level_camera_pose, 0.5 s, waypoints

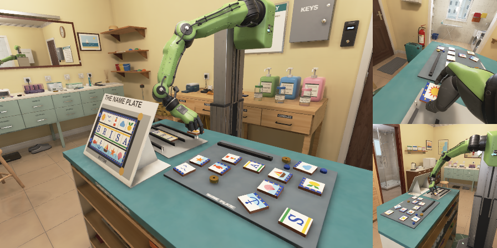R 29 298 810, 29 90 32, 73 1 -69, 33, tips 15 14 125, 15 79 125, 7 45 63, -10 43 56. Base. Camera 367, -1 32 95, 100 3 0
R507575453529590532573501431033t500500500i500500500m500500500r500500500 B500500500

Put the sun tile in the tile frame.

R508584453524595522567500426018t500509499i501491499
